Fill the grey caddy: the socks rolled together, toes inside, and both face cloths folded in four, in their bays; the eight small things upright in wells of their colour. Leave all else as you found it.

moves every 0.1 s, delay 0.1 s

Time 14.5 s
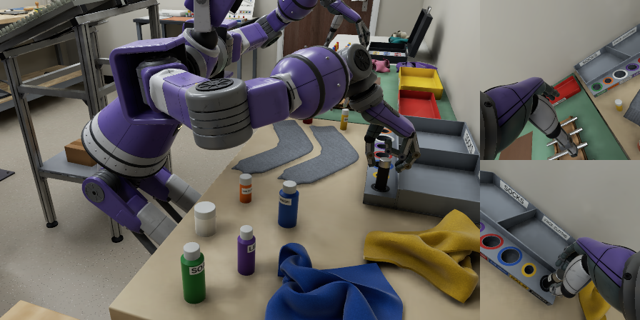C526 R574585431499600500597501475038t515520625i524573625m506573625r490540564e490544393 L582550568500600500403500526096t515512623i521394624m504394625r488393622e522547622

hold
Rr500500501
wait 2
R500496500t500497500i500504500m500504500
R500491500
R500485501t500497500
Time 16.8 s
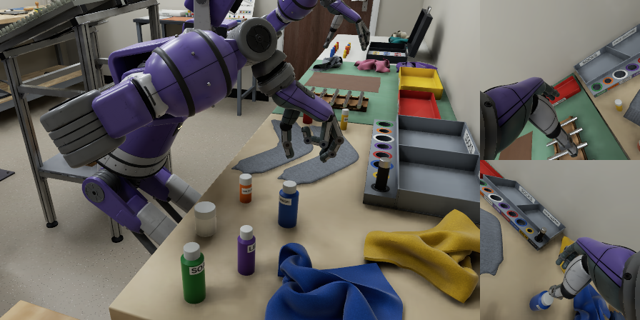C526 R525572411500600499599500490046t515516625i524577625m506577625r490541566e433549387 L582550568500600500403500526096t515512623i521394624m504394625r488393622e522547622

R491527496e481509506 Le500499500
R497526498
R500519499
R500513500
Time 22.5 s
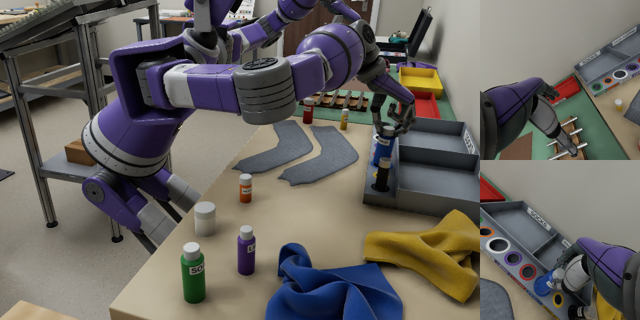C526 R583577458500600500599500485018t515530624i524563625m506564625r490543556e508539406 L582550568500600500403500526096t515512623i521394624m504394625r488393622e522548622

hold
hold
R500500500500500499500
R499500500499500499500
R499501500499500498500
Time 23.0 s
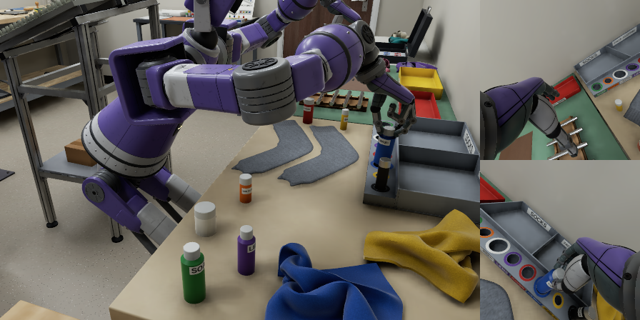C526 R583578458501600500599499485018t515530624i524563625m506564625r490543556e508539406 L582550568500600500403500526096t515512623i521394624m504394625r488393622e522548622

R499501500499500498500
R499502500499500498500m500491496
R499502500499500498500
R499503500
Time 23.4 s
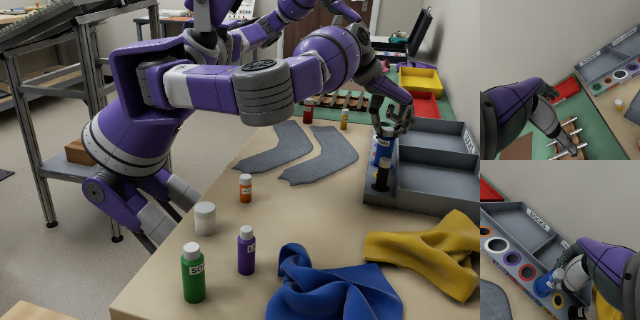C526 R583578459504600498599496485018t515530624i524563625m506564625r490543556e508540405 L582550568500600500403500526096t515512623i521394624m504394625r488393622e522548622

R499503500499500499500
R500504500
R500504500
R500504500
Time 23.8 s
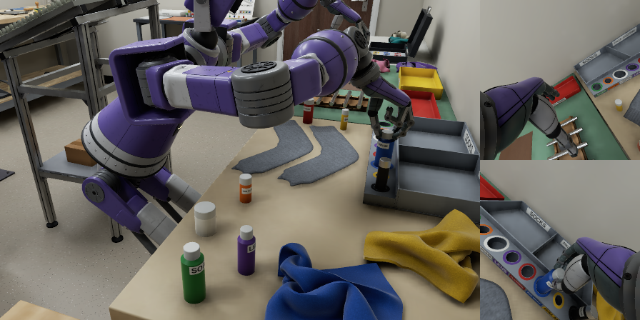C526 R583580458505600497599494485018t515530624i524563625m506564625r490543556e508540405 L582550568500600500403500526096t515512623i521394624m504394625r488393622e522548622

R500504500
R500504501
R500504501e500499500
R500504500e500497501
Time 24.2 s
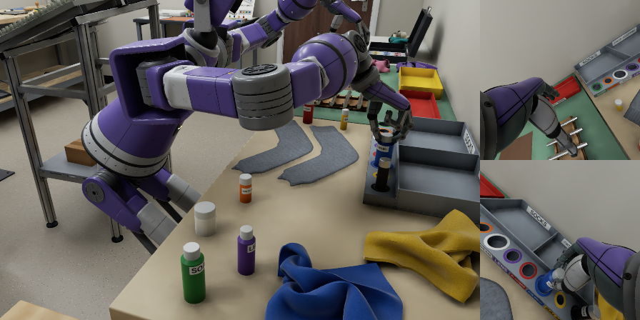C526 R583582459505600497599494485018t515530624i524563625m506564625r490543556e508541405 L582550568500600500403500526096t515512623i521394624m504394625r488393622e522548622

R500503500
R500504500
R500505500
R500503500
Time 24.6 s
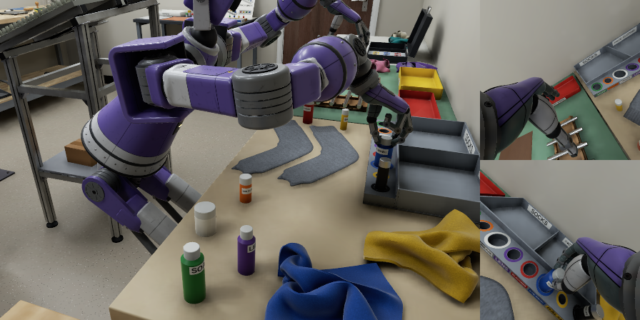C526 R583584459505600497599495485018t515530624i524563625m506564625r490543556e508541405 L582550568500600500403500526096t515512623i521394624m504394625r488393622e522547622

R500503500
hold
R500500500
hold
hold
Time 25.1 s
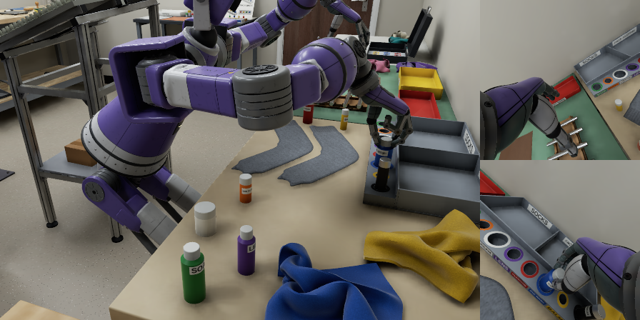C526 R583584459505600497599494485018t515530624i524563625m506564625r490543556e508542405 L582550568500600500403500526096t515512623i521394624m504394625r488393622e522547622

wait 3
Rt501515496
Rt501507499i499496499m500496499
Rt500500499i500501500m500501500
Rt500499500
Rt500499500i500502500m500502500
Rt500498500i500502500m500502500
Rt500497500i500503500m500503500
Rt500492500i500509500m500508500r500498504
Rm500506500r500499505
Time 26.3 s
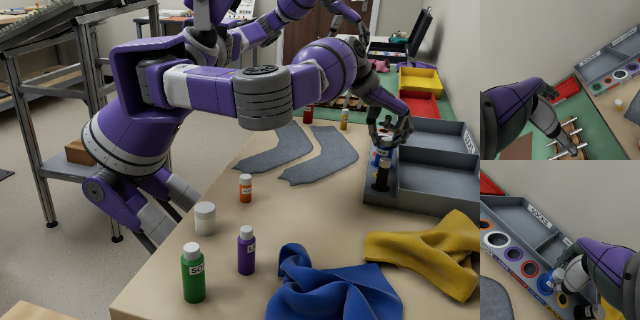C526 R583584459505600497599494485025t514527624i524566625m506568625r490543556e508542405 L582550568500600500403500526096t515512623i521394624m504394625r488393622e522547622

Rt501495500r500499505
Rm501501500r500499506
hold
Rt500499500r500499503
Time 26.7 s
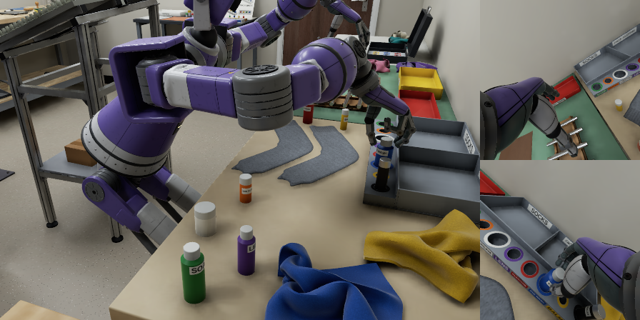C526 R583584459505600497599494485039t515520624i524574625m506574625r490541562e508542405 L582550568500600500403500526096t515512623i521394624m504394625r488393622e522547622

hold
Rr500500501
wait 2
R500494500t500497500i500503500m500504500
R500487500t500491500i500509500m500509500
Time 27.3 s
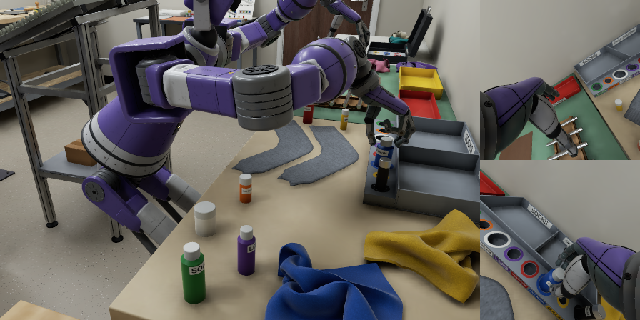C526 R583584459505600497599495485040t515519624i524575625m507574625r490540566e508542405 L582550568500600500403500526096t515512623i521394624m504394625r488393622e522547622

R500478500t500490500i500509500m500510500
R498470500t500493500m500506500
R493465496500500501500
R486464492501499502500
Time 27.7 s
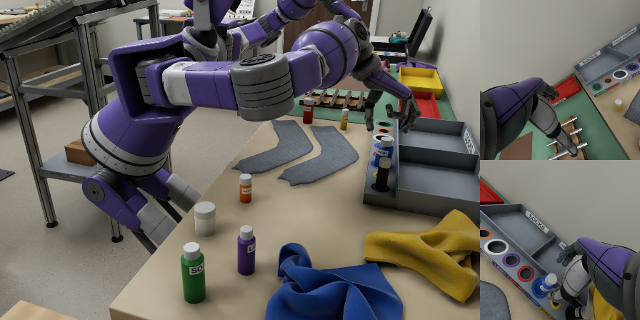C526 R582573458505600497599495485059t515510624i524584625m507584625r490540566e507537405 L582550568500600500403500526096t515512623i521394624m504394625r488393622e522547622

R476472487501498502500
R469480483501497503500
R470485483501497503500
R475489487501497502500
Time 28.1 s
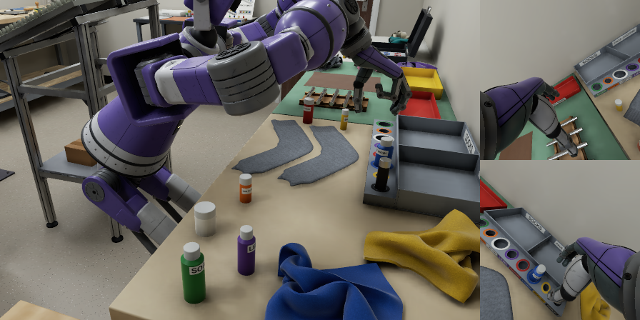C526 R571562452502600499599498488060t515509624i524584625m507584625r490540566e500533400 L582550568500600500403500526096t515512623i521394624m504394625r488393622e522547622

R483493491501498502500
R490496494
R495498497500499501500
hold
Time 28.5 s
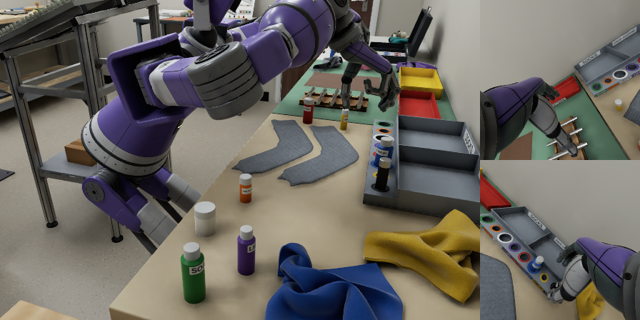C526 R564559449500600500600500491060t515509624i524584625m507584625r490540566e492532396 L582550568500600500403500526096t515512623i521394624m504394625r488393622e522547622

hold
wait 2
R500501502502501501500
R499503504504501502500e499498500
R497504506507500502500e497499499
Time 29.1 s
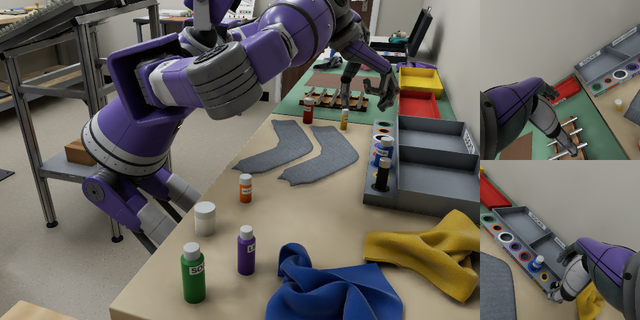C526 R564559449499600501600501491060t515509624i524584625m507584625r490540566e492532396 L582550568500600500403500526096t515512623i521394624m504394625r488393622e522547622

R496504509510500503500e496503497
R494505512514501504500e495503497
R493505514517502506500e494504496
R493504516520503507500e492503495
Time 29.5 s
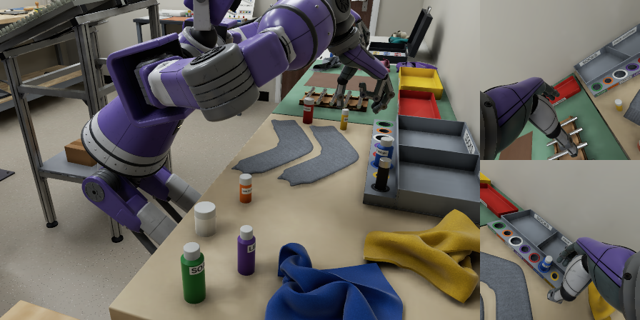C526 R562561454494599516599507491060t515509624i524584625m507584625r490540566e491533395 L582550568500600500403500526096t515512623i521394624m504394625r488393622e522547622

R492502518523504508500e492504495
R491498519526505509500e490506494
R492494520529507510500e489506494
R494489519531509511500e489507494
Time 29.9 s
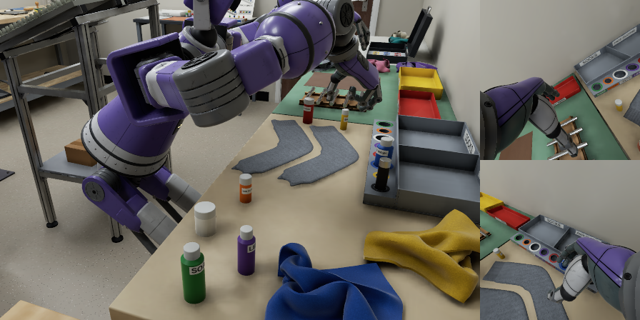C526 R558561463485586549597523490060t515509624i524584625m507584625r490540566e487535393 L582550568500600500403500526096t515512623i521394624m504394625r488393622e522547622

R496482517535511513500e487508493
R499477512538513515500e486509493
R504472506540515516500e485510493
R510467497542518517500e485509494
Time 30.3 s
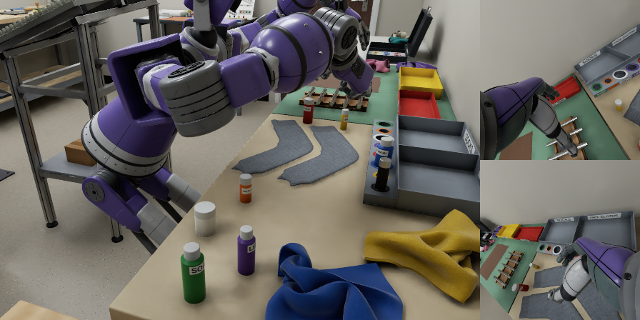C526 R557550472485539591587549493060t515509624i524584625m507584625r490540566e480539389 L582550568500600500403500526096t515512623i521394624m504394625r488393622e522547622

R516464487543520519500e483508494
R520464476545522520500e481508494
R523465466547523522500e481509495
R518464464546520521500e483508495
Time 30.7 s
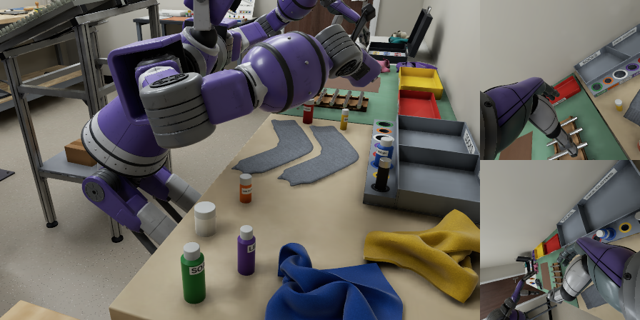C526 R565532465515473595569572510060t515509624i524584625m507584625r490540566e472542386 L582550568500600500403500526096t515512623i521394624m504394625r488393622e522547622

R510462468547517520500e482506495
R504465471547515520500e482505495
R501475470545513522500e482505496
R500485468545512524500e483505498
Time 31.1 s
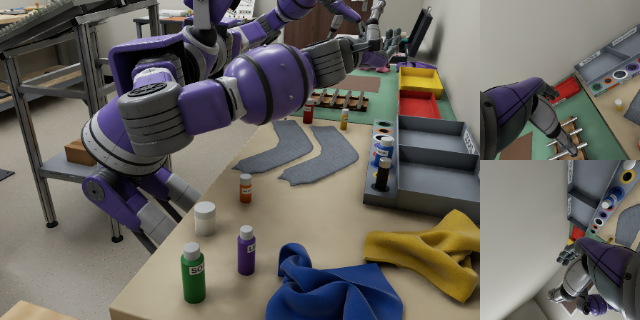C526 R571516451547432557554573542060t515509624i524584625m507584625r490540566e467544385 L582550568500600500403500526096t515512623i521394624m504394625r488393622e521547622

R500497468545511526500e484504498
R498511470542510528500e484502499
R495523474540510530500e482502499
R490534480539510532500e483503499
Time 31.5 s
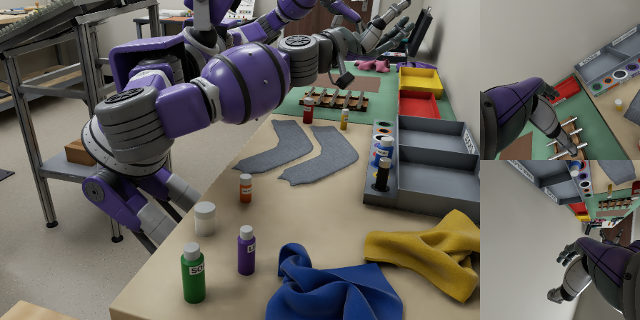C526 R572517432583444493538546580060t515509624i524584625m507584625r490540566e457546384 L582550568500600500403500526096t515512623i521394624m504394625r488393622e522547622

R486544485536510534500
R484557483535513537500
R481570476536517541500
R474579473535520545500
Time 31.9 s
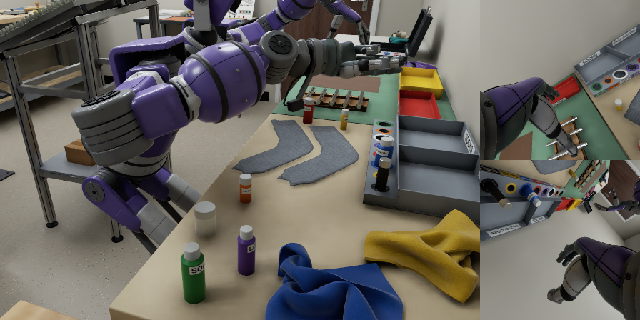C526 R565541423592507460538516591060t515509624i524584625m507584625r490540566e449547384 L582550568500600500403500526096t515512623i521394624m504394625r488393622e522547622

R462578476534522546500
R450562478531524542500
R442530472526526532500
R440502466521525521500
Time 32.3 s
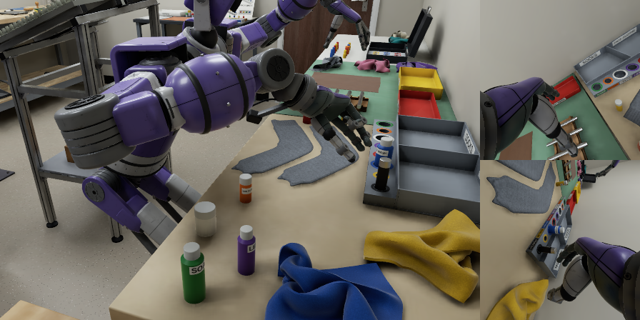C526 R545574412547577457563505578060t515509624i524584625m507584625r490540566e439548386 L582550568500600500403500526096t515512623i521394624m504394625r488393622e522547622

R441489467517522514500
R444486475515519511500e461508513
R447487483514517509500e466511514
R449488488514516507500e468511516
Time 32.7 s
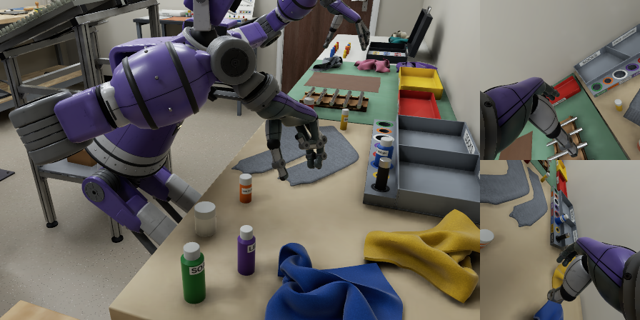C526 R518571400517594470584502555060t515509624i524584625m507584625r490540566e421551392 L582550568500600500403500526096t515512623i521394624m504394625r488393622e522547622

R454490493513513506500e472509516
R459492497512510505500e476508514
R464493500510508504500e480508514
R469493501509507504500e483508512
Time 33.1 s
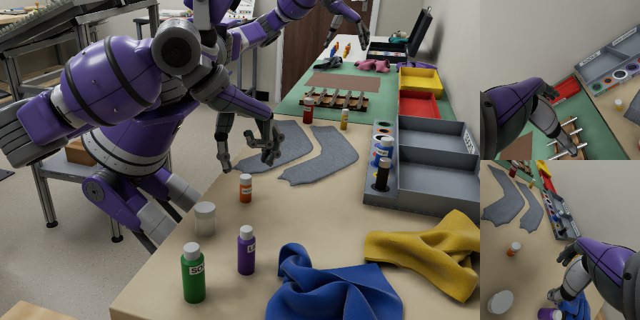C526 R497567399505599487592500539060t515509624i524584625m507584625r490540566e409555399 L582550568500600500403500526096t515512623i521394624m504394625r488393622e522547622

R474494502507505503500e488506510
R479496502506504502500
R485497502505503501500
R490498501503502501500
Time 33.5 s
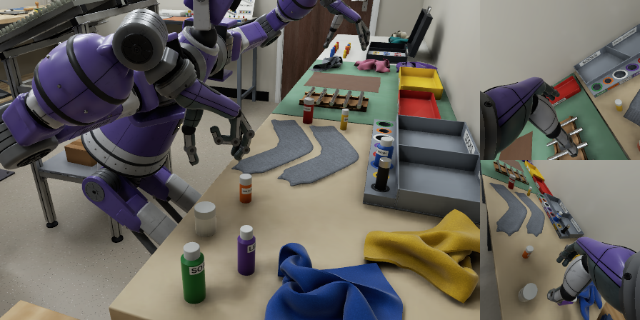C526 R487565401501600497595500532060t515509624i524584625m507584625r490540566e405557403 L582550568500600500403500526096t515512623i521394624m504394625r488393622e522547622

R495499501
hold
hold
R500503500t500501500i500499500m500499500
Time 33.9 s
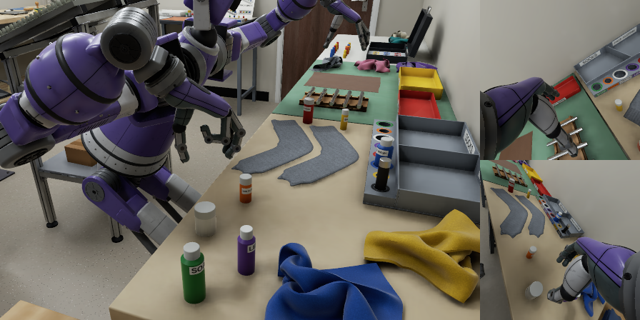C526 R484565401500600500595500531060t515509624i524584625m507584625r490540566e403558404 L582550568500600500403500526096t515512623i521394624m504394625r488393622e522547622

R499507500
R498512501
R498516501
R498521501e492511509
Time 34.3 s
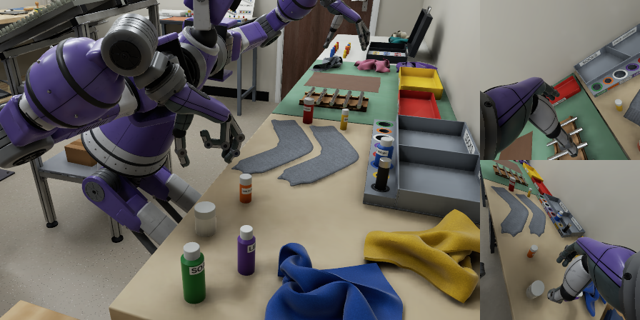C526 R483569401500600500595500531058t515510624i524583625m507583625r490540566e401559407 L582550568500600500403500526096t515512623i521394624m504394625r488393622e522547622

R497526502
R497530501
R498532501
R499530501
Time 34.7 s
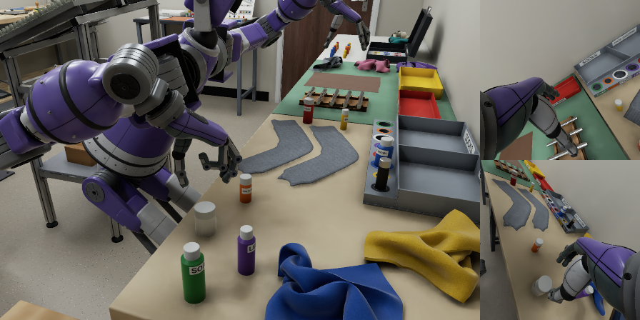C526 R482579402500600500595500531058t515510624i524583625m507583625r490540566e397563411 L582550568500600500403500526096t515512623i521394624m504394625r488393622e522547622

R500527500e493509510
R500521500
R500516500
R500511500
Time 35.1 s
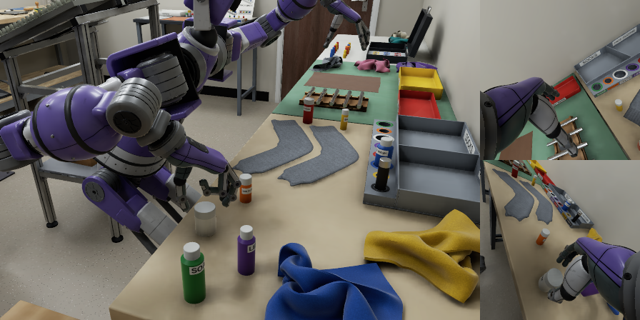C526 R482591402500600500595500531058t515510624i524583625m507583625r490540566e395565415 L582550568500600500403500526096t515512623i521394624m504394625r488393622e522547622

R500507500
hold
hold
hold
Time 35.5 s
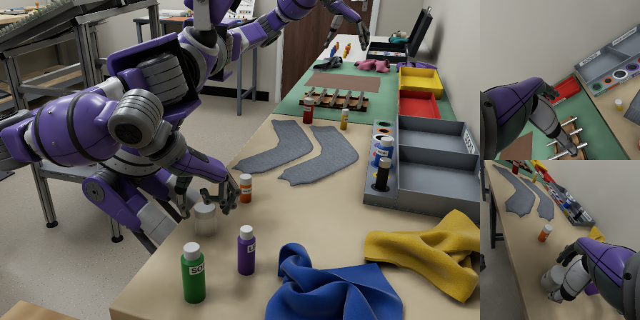C526 R482594402500600500595500531058t515510624i524583625m507583625r490540566e394566416 L582550568500600500403500526096t515512623i521394624m504394625r488393622e522547622

Rt500505500i500495500m500495500
hold
Rt500505500i500495500m500495500
Rt500504500i500495500m500495500
Rt500504500i500495500m500495500
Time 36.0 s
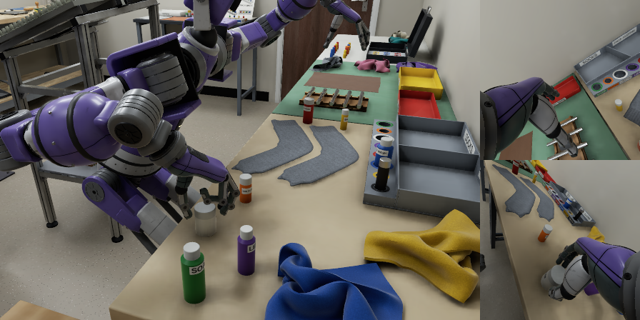C526 R482594402500600500595500531048t515515624i524578625m507578625r490540566e394566416 L582550568500600500403500526096t515512623i521394624m504394625r488393622e522547622

Rt500504500i500495500m500495500
Rt500504500i500495500m500495500
Rt500504500i500495500m500495500
Rt500504500i500494500m500495500
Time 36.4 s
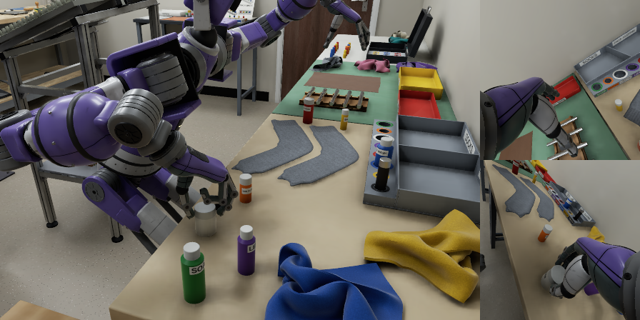C526 R482594402500600500595500531038t515519624i524572625m507572625r490540566e394566416 L582550568500600500403500526096t515512623i521394624m504394625r488393622e522547622

Rt500501500i499499500m500499500
Rt500506499i499497499m500498499r500500499
Rt501512497i499495498m500496498r500500497
Rt501516497i499493498m499494498
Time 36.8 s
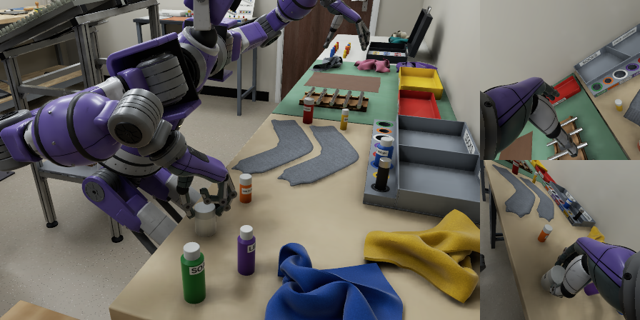C526 R482594402500600500595500531035t515520624i524570625m507570625r490540565e394566416 L582550568500600500403500526096t515512623i521394624m504394625r488393622e522547622

Rt501514497r500500497
Rt501514497i499492498m500493498r500500497
hold
Rr500500497
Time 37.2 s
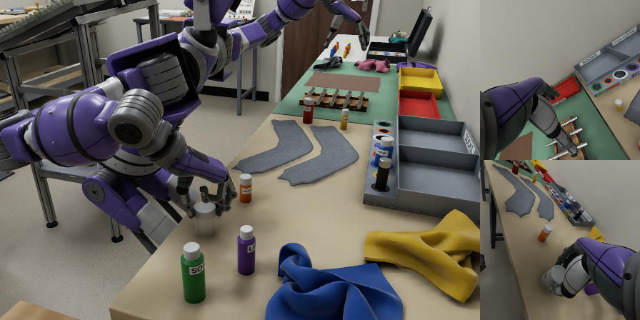C526 R482594402500600500595500531033t515521624i524570625m506569625r490540561e394566416 L582550568500600500403500526096t515512623i521394624m504394625r488393622e522547622

hold
Ri499492499r500501497
R500498500
R500494500
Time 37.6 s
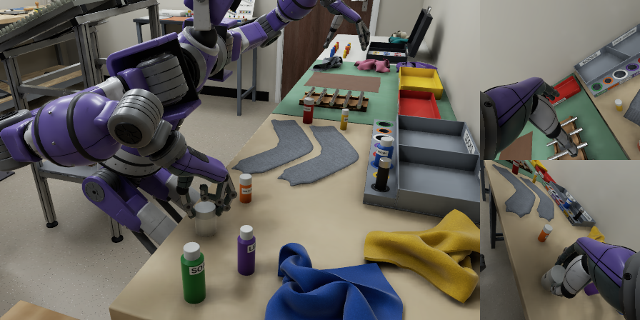C526 R482594402500600500595500531033t515521624i524569626m507569625r490541558e394565416 L582550568500600500403500526096t515512623i521394624m504394625r488393622e522547622

R500487500r500501499
R500481500
R500475501e506499492
R501469501r500501499
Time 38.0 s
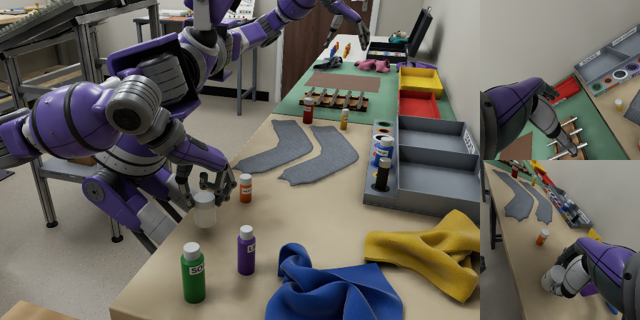C526 R482587402500600500595500531033t515521624i524569626m507569625r490542557e395564415 L582550568500600500403500526096t515512623i521394624m504394625r488393622e522547622

R508470503500499500500
R520477508500498500500
R529487511500498500500
R534494513501498500500
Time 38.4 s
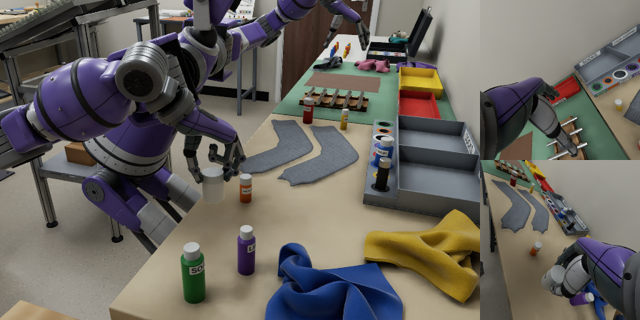C526 R488576405500600500595500532033t515521624i524569626m507569625r490543556e400561408 L582550568500600500403500526096t515512623i521394624m504394625r488393622e522547622

R536499514501497499500
R535500515500497499500e528492479
R535500516500497499500e532492479
R534500517500497499500e532490481
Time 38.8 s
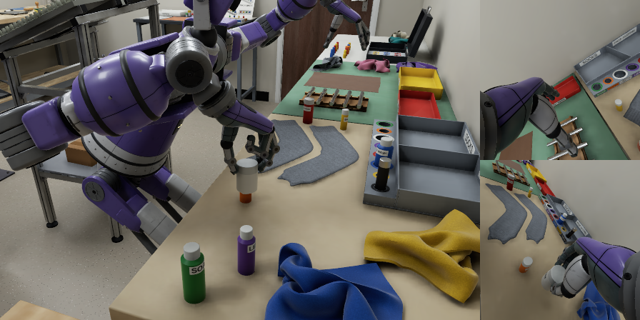C526 R505575412500600500593500537033t515521624i524569626m507569625r490543556e416554395 L582550568500600500403500526096t515512623i521394624m504394625r488393622e521547622

R533500520500497500500
R531499522500497500500
R530500523500497499500
R529500525500497499500
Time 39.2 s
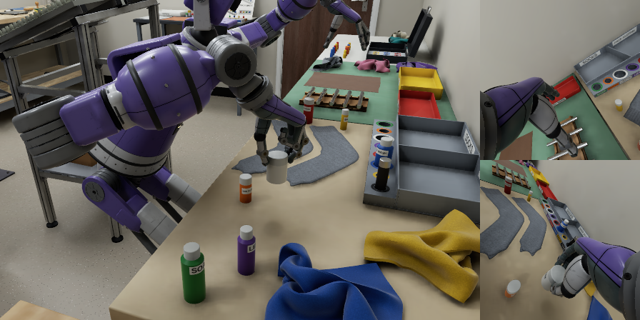C526 R520575421500600500591500541033t515521624i524569626m507569625r490543556e432549388 L582550568500600500403500526096t515512623i521394624m504394625r488393622e522547622

R527499527500496499500
R526499528500496499500
R525500529500496499500
R524500530500496500500
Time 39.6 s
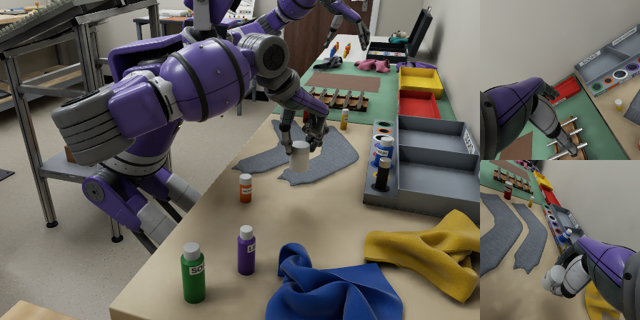C526 R530575432500600500589500546033t515521624i524569626m507569625r490543556e445547385 L582550568500600500403500526096t515512623i521394624m504394625r488393622e522547622

R524499531500496500500
R523499531500496499500e539491503
R523500529500496499500e538490506
R523500530500496500500e539492507
